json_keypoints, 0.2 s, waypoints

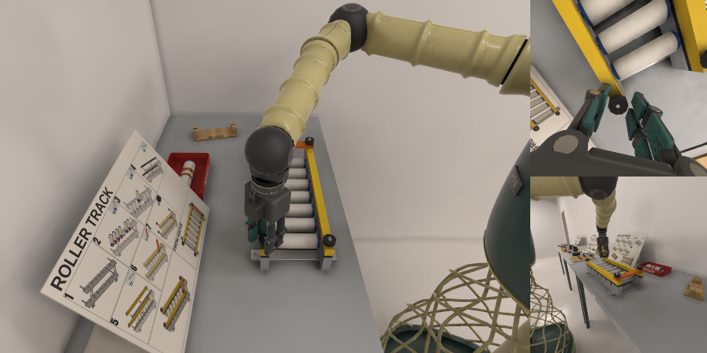R 625 132 106, 1 0 -100, -92 39 -1, 37. Base. Camera 466 578 665, 26 -73 -63, -93 -36 2
{"arm": {"points": [623.5, 131.2, 226.3, 651.1, 120.6, 106.6, 598.2, 142.8, 106.1]}, "base": [0.0, 0.0, 0.000]}

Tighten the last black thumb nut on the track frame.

{"arm": {"points": [625.2, 130.7, 227.3, 635.5, 127.6, 107.3, 616.8, 135.6, 107.2]}}
